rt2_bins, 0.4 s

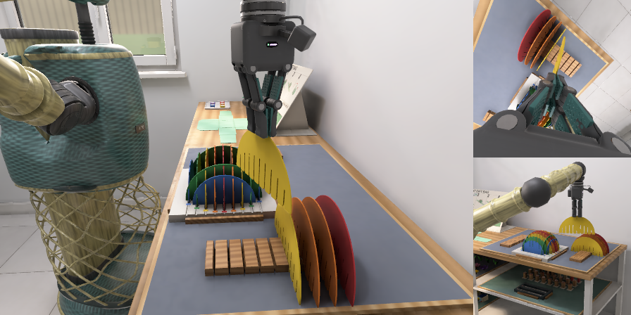R 714 -446 243, 1 -1 -100, -80 -60 -1, 2. Camera 781 -879 364, -22 90 -38, 97 24 -1

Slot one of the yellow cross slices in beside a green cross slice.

0 96 167 146 128 129 221 255
